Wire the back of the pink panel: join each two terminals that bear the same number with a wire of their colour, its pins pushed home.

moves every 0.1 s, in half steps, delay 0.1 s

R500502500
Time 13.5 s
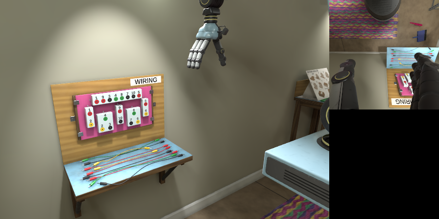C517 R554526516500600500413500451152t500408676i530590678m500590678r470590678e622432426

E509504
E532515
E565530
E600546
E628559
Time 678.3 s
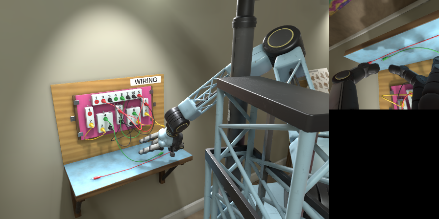C517 R504633504484579560401487492021t500477658i530625657m500521660r470625657e607509446

R570538519497532502500
R552536524497536502500
R527530530497538502500
R506524535496538501500
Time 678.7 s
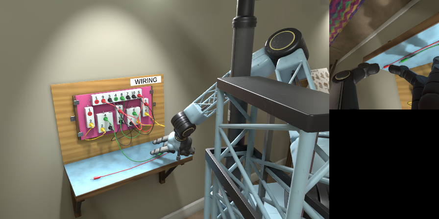C517 R517640508497580560402485515021t500477658i530625657m500521660r470625657e610511447

R486514539496538501500e439538539
R474508539498536501500e435542539
R467504536498530501500
R468502531498524501500
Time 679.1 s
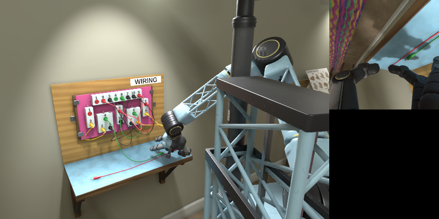C517 R514643515511581557410484540021t500477658i530625657m500521660r470625657e601518454

R476500525498516501500
R484500516500510500500
R493500507
R497500502
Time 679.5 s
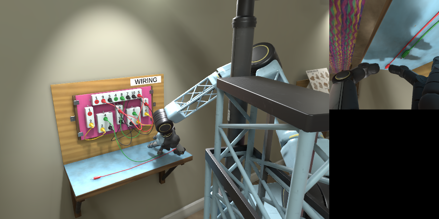C517 R510643520517582555415485550021t500477658i530625657m500521660r470625657e594523458

hold
hold
R494502505
R483504510500502500500
R467508519500504500500
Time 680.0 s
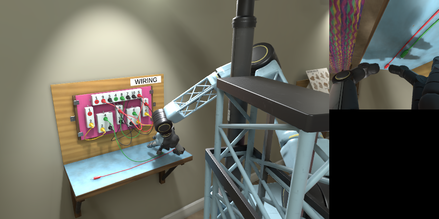C517 R509643520517582555415485550021t500477658i530625657m500521660r470625657e593523458

R454510525500504500500
R447512529500504500500
R449514529e444544521
R462518522501502502500
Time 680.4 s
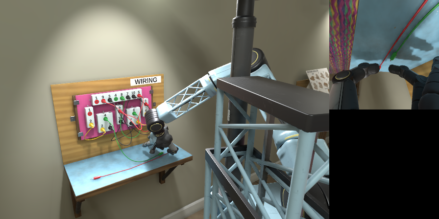C517 R500645525519582554416485552021t500477658i530625657m500521660r470625657e585528461

R476520515
R487520507
R494522502
R501518502
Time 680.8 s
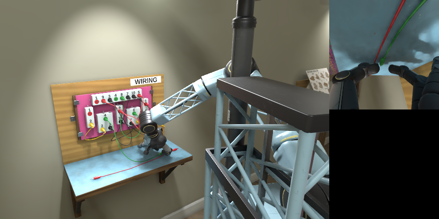C517 R494648529519582554417485553021t500477658i530625657m500521660r470625657e580534464

R503512500
R503508500
hold
hold
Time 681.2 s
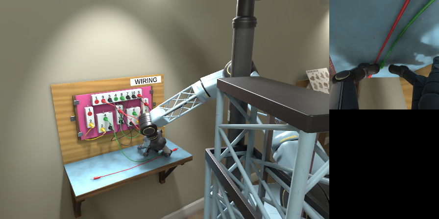C517 R494650529519582554416485553020t500477657i530625657m500521660r470625657e579535464

R502504496t500500501
R501504492
R502506489
R502506489t500499501
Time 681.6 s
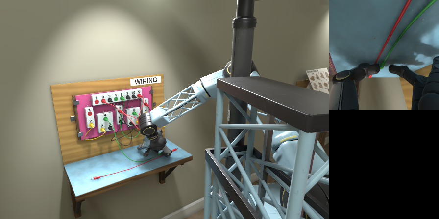C517 R494650528519582554416485553020t500478657i530625657m500521660r470625657e579535464

R501506492
Rt500497502
hold
hold
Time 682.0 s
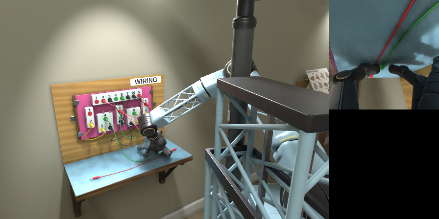C517 R494650527519582554416485553019t500478657i530625657m500521660r470625657e579534464

Rt500496502
Rt500501501m500498500
Rt500504501m500495501
hold
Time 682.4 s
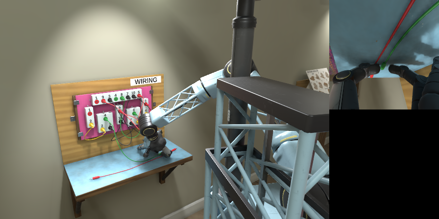C517 R494650527519582554416485553019t500478657i530625657m500521660r470625657e579534464

Rm500495500
Rt500503500m500494499
Rt500503500m500494499
Rt500503500m500495500
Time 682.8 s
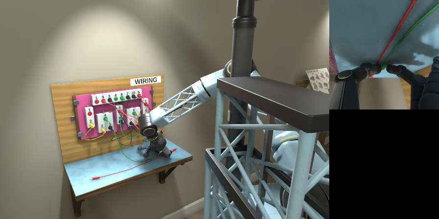C517 R494650527519582554416485553009t500482658i530625657m500515660r470625657e579534464

Rt500504500m500495500
Rt500501500m500497499
Rt500507496i500495504m500487492r500496503
Rt500513492i500493506m500479486r500493506
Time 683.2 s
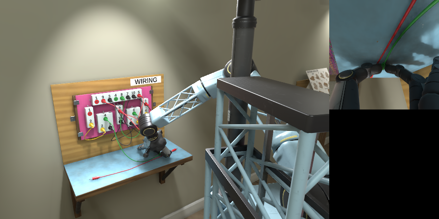C517 R494650527519582554416485553005t500483658i530625657m500511661r470625657e579534464

Rt500516490i500493506m500475482r500493506
Ri500492506m500475483r500492506
Ri500492506r500492506
Rt500517490i500492506r500492506
